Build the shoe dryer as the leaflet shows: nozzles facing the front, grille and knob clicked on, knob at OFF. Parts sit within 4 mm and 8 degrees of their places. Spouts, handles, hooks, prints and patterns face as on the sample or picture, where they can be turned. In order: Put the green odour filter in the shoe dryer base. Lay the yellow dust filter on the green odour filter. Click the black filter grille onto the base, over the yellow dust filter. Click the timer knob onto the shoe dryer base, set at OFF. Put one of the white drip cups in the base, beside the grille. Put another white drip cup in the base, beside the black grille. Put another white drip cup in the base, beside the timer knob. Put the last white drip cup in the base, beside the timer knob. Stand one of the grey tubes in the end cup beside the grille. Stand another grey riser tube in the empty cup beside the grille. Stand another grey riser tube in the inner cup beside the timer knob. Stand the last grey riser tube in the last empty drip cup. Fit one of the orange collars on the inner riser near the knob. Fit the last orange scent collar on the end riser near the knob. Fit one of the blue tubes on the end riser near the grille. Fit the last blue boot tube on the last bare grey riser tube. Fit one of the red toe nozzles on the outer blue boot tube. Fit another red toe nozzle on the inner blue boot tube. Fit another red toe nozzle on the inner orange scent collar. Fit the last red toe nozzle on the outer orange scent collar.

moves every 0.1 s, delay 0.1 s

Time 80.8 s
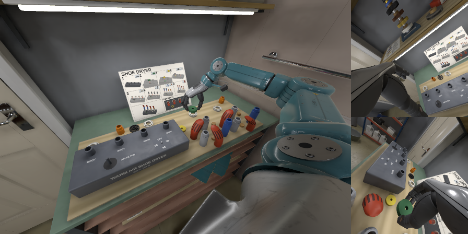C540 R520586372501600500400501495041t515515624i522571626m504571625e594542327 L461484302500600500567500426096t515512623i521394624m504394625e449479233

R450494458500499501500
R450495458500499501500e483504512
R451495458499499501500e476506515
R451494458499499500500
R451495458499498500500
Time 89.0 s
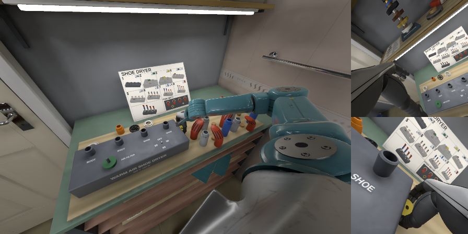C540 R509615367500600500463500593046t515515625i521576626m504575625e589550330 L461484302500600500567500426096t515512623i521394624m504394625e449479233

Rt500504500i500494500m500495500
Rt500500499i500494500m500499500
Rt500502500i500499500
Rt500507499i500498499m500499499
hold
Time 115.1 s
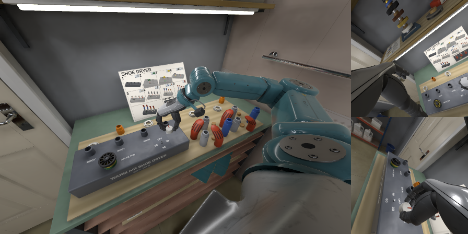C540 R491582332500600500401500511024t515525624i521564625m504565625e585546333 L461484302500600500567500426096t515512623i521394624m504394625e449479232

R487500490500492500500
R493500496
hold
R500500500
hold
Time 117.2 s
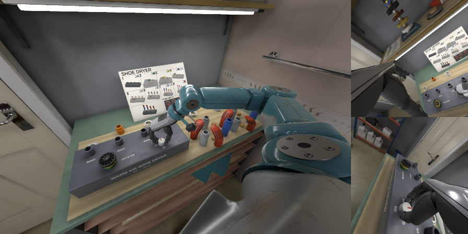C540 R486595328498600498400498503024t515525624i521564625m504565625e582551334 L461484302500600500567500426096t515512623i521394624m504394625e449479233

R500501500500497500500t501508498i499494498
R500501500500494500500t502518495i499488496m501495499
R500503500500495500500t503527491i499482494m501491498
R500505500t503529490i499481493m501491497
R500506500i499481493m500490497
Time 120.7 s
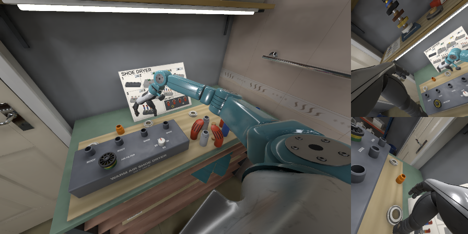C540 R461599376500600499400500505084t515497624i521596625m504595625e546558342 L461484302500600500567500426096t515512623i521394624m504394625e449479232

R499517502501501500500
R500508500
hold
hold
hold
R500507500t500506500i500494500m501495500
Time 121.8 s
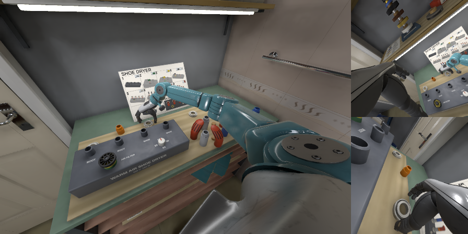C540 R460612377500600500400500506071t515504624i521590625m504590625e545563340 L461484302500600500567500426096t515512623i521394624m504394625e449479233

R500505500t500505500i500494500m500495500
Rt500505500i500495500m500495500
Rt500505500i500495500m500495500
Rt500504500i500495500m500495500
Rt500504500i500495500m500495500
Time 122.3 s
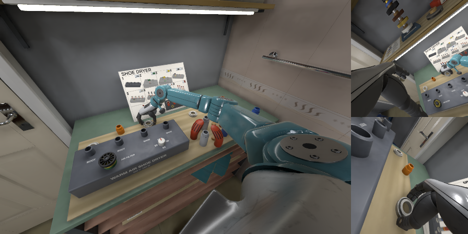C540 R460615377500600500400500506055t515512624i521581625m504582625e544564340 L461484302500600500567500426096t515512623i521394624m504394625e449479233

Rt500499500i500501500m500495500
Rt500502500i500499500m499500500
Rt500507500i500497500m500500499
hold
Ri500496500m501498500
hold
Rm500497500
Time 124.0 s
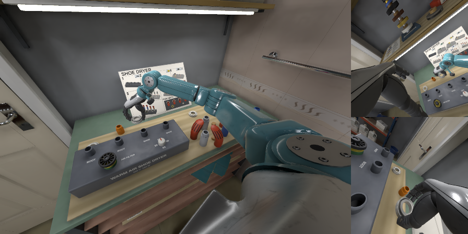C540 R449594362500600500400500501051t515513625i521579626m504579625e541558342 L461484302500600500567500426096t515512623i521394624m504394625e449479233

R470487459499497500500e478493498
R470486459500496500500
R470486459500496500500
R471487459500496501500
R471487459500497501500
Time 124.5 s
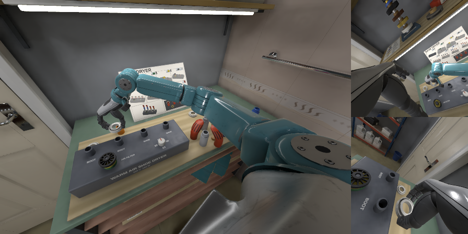C540 R433586339500600500400500495051t515513625i521579626m504579625e528555340 L461485302500600500567500426096t515512623i521394624m504394625e449479233

R472487461500497500500
R474488464500497500500
R478491470499497500500
R483492476e481492492
R488494483500499500500
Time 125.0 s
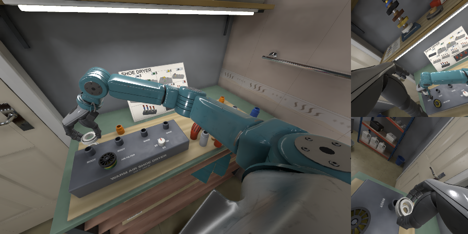C540 R419580319500600499401500489051t515513625i521579626m504579625e511551334 L461485302500600500567500426096t515512623i521394624m504394625e449479233

R492496489
R496498494500499501500
hold
hold
R500506500500500499500
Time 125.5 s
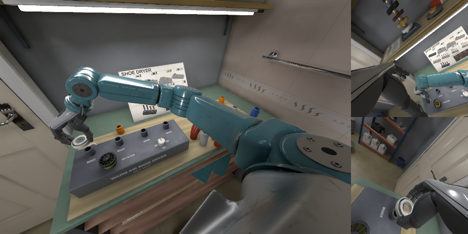C540 R417579316499600500401499488051t515513625i521579626m504579625e509550333 L461485302500600500567500426096t515512623i521394624m504394625e449479233

R500512500
R500517500
R500518500499500500500
R501515500
R500511500
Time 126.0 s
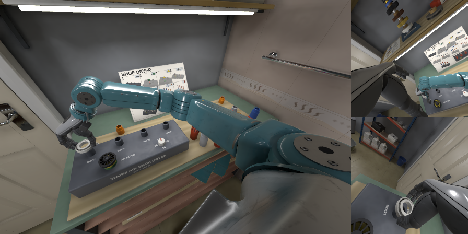C540 R417586316501600499401500488051t515513625i521579626m504579625e509554333 L461485302500600500567500426096t515512623i521394624m504394625e449479233

R500508500
R500507500
R500508500
R500509500
R500510500
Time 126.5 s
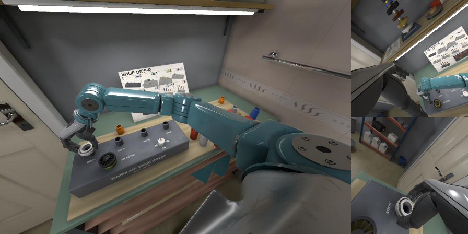C540 R417591316501600499401500488051t515513625i521579626m504579625e510557332 L461485302500600500567500426096t515512623i521394624m504394625e449479233

R500510500
R500510500
R500509500
R500507500
R500505500
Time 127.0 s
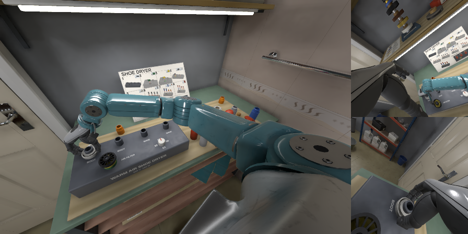C540 R417596316501600499401500488051t515513625i521579626m504579625e510559332 L461485302500600500567500426096t515512623i521394624m504394625e449479233

hold
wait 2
R500499500t500503500i500498500m500499500
R500498500t501500500i500499500m500499500
Rt500499500i500501500m500501500
R500498499t500498500i500502500m500502500
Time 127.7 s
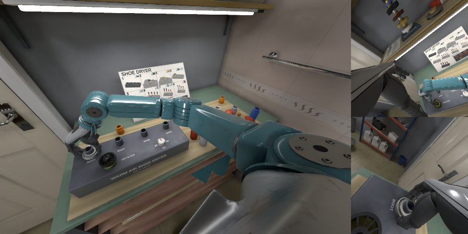C540 R417597316500600499401500488052t515512625i521579626m504579625e510560332 L461485302500600500567500426096t515512623i521394624m504394625e449479233

R500493500t500498500i500503500m500503500
R500485500t500497500i500503500m500503500
R500475500t500492500i500509500m500509500
R498469502500501500500t500487500i500514500m500513500
R490476511500506500500t500489500i500513500m500512500e490482499
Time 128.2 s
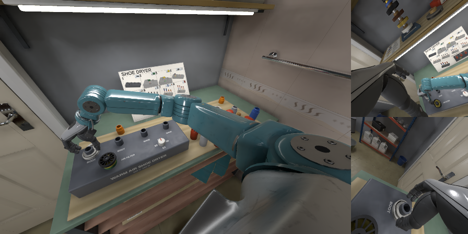C540 R417588316500600499401500488065t515506625i521586626m504586625e509555332 L461485302500600500567500426096t515512623i521394624m504394625e449479233

R481490522501511500500e485486495
R474509530501515500500e482495489
R473523532501517500500
R475531529501515500500
R479533525501513501500
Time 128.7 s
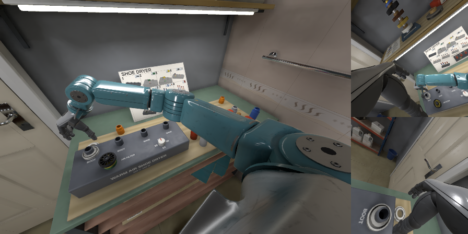C540 R405590329501600499401501512084t515497625i522596626m504596625e499552326 L461485302500600500567500426096t515512623i521394624m504394625e449479233

R486532517501509501500
R493529509
R497522503501502501500
R499516501
R500508500500500500500
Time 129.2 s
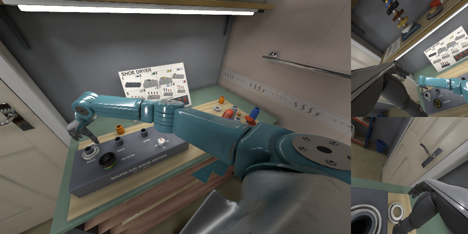C540 R400604336500600500403500523084t515497625i522596626m504596625e495557322 L461485302500600500567500426096t515512623i521394624m504394625e449479233

hold
hold
R500507499t500502500i500499500m500497500
R501514498t500504500i500497500m500495500
R501518498
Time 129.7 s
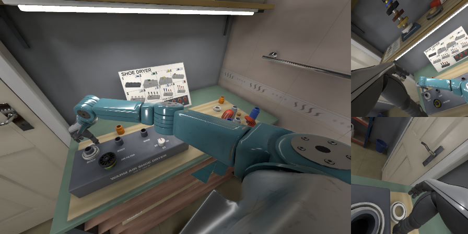C540 R400608335500600500403500523082t515498625i521596626m504594625e495559321 L461485302500600500567500426096t515512623i521394624m504394625e449479233

R501518500t500503500i500497500m500495500
R500516500t500503500i500497500m500495500
R500510500t500503500i500497500m500495500
R500505500t500503500i500497500m500495500
Rt500503500i500497500m500495500
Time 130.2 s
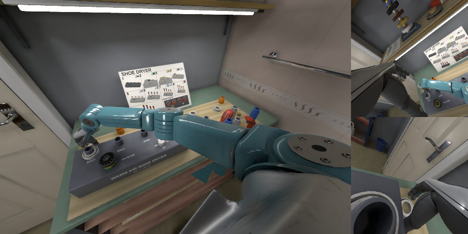C540 R400615335500600500403500523072t516503625i521591626m504587625e495562319 L461485302500600500567500426096t515512623i521394624m504394625e449479233

Rt500503500i500497500m500495500
Rt500503500i500497500m500495500
Rt500503500i500497500m500495500
Rt500503500i500497500m500495500
Rt500503500i500497500m500495500
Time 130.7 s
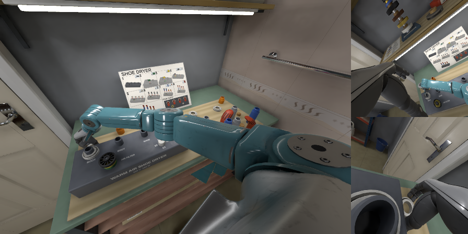C540 R400615335500600500403500523061t516507625i521586626m504579625e495562319 L461485302500600500567500426096t515512623i521394624m504394625e449479233

Rt500504500i500496500m500495500
Rm500495500
Rt499499500i500496500m500500499
Ri500496500
Ri500496500m500501500
Ri500495499
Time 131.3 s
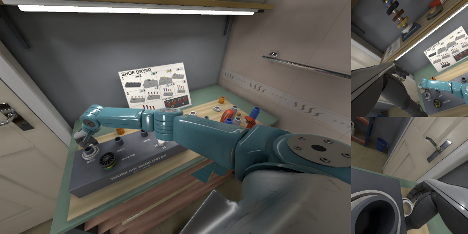C540 R400615335500600500403500523056t515508625i521581626m504576625e495562319 L461485302500600500567500426096t515512623i521394624m504394625e449479233

Ri500495500
Ri500494500
hold
Rt500504500i500499500m500498500
Rt501507500i500499499m500497499
hold
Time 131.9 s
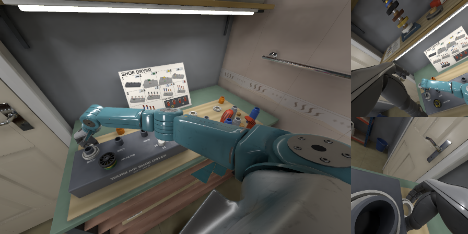C540 R400615335500600500403500523053t515507625i521575626m504576626e495562319 L461485302500600500567500426096t515512623i521394624m504394625e449479233

Rt501507499i500496499m500497499
Rt500506500
R500499500
R500492500
R500483500
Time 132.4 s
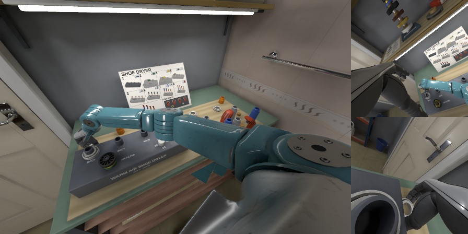C540 R400615335500600500403500523051t515509625i522575625m504575625e495562319 L461485302500600500567500426096t515512623i521394624m504394625e449479233

R501473500
R503465500e505482511
R510460499
R519459497500499500500
R530465495500498500500
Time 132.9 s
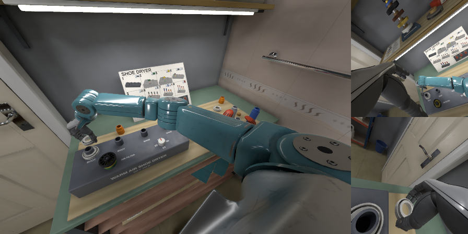C540 R403598335500600500403500523051t515509625i522575625m504575625e498556324 L461485302500600500567500426096t515512623i521394624m504394625e449479233

R539473494499497500500
R544479493499497500500
R545483493500497499500
R543484493500497499500
R540486493499497499500e534494514
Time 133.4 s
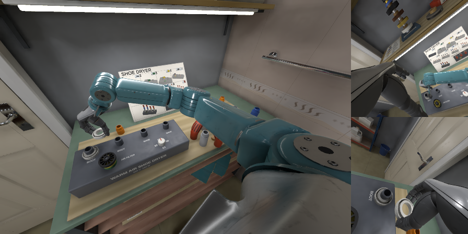C540 R425585331499600501402499518051t515509625i522575625m504575625e517553337 L461485302500600500567500426096t515512623i521394624m504394625e449479232

R534489494
R527491496499498499500
R518493497
R512496498
R506498499
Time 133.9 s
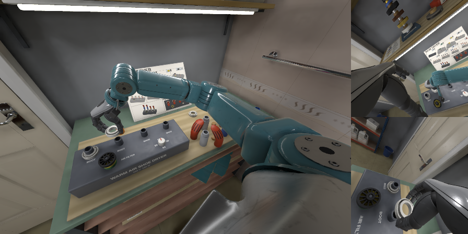C540 R439579328500600500401500514051t515509625i522575625m504575625e531551342 L461484302500600500567500426096t515512623i521394624m504394625e449479233

hold
hold
R500506499
R500512499
R499517500500500499500
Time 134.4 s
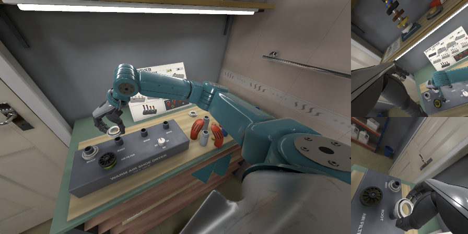C540 R441580328500600500401500514051t515509625i522575625m504575625e533551342 L461484302500600500567500426096t515512623i521394624m504394625e449479233

R499518500
R500515499
R500510500
R500508500
R500507500
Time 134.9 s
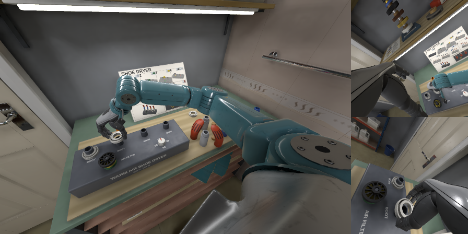C540 R440588328501600500401501514051t515509625i522575625m504575625e533555341 L461484302500600500567500426096t515512623i521394624m504394625e449479233

R500508500
R500509500
R501511500
R501514500
R501513500
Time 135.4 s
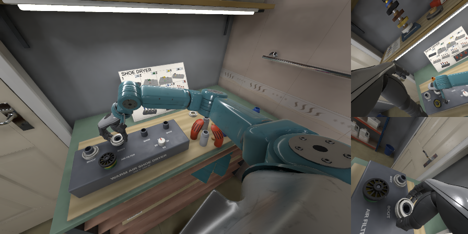C540 R440593328501600500401501514051t515509625i522575625m504576625e534558341 L461484302500600500567500426096t515512623i521394624m504394625e449479232

R501510500
R501507500
R501505500
hold
hold
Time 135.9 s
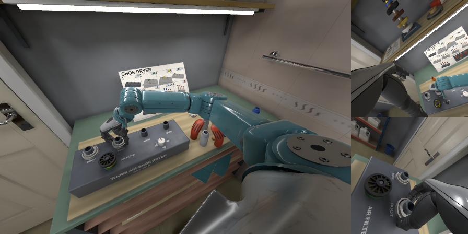C540 R440596328501600500401501514051t515509625i522576625m504576625e534560340 L461484302500600500567500426096t515512623i521394624m504394625e449479232

hold
R501501500
R501502500
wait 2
R501499500t500504500i499496500m500497500
R501498500t500501500i500499500m500499500
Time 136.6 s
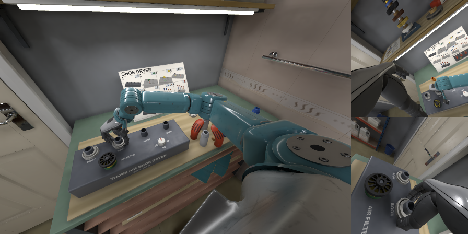C540 R440597328501600500401501514051t515509625i521576625m504576625e534560340 L461484302500600500567500426096t515512623i521394624m504394625e449479233

Rt500499500i500501500m500501500
R501497500t500498500
R501492500t500498500i500502500m500502500
R500484500t500497500i500502500m500502500
R500473500t500494500i500507500m500507500
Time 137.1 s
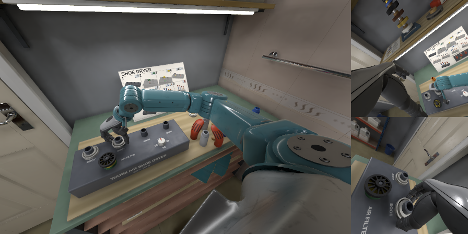C540 R441594328501600500401501515056t515508625i522578625m504578626e534559340 L461484302500600500567500426096t515512623i521394624m504394625e449479232

R502464501t500490500i500514500m500514500e498480504
R507457506t500488500i500516500m500516500e503476505
R515457512500501500500t500493500e510477505
R527472522500502500500t501499499
R537490530500503500500
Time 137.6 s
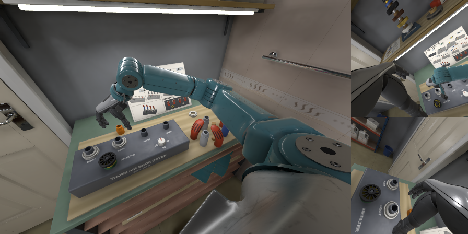C540 R445574332501600500401501515085t515495625i522595626m504595626e535549343 L461484302500600500567500426096t515512623i521394624m504394625e449479233

R541506533500504500500
R540514533500504500500
R540517533500503500500
R540517533500503500500
R540517533500504500500
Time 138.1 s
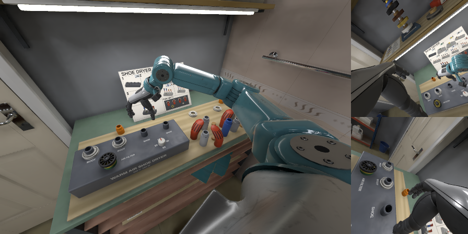C540 R467579350500600500402500522084t515497624i522596626m504596626e558550342 L461484302500600500567500426096t515512623i521394624m504394625e449479233

R540517533500504500500
R540517533500503499500
R540517533500503499500e530494489
R540518533500504500500
R540517533500504500500
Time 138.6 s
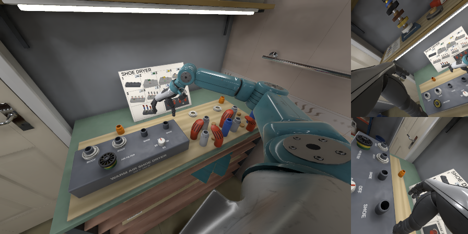C540 R491589369500600500404500529084t515497624i522596626m504596626e579549336 L461484302500600500567500426096t515512623i521394624m504394625e449479233

R540517533500503500500
R540517533500503500500
R540517533500504500500
R540517532501504500500
R538516531501503500500
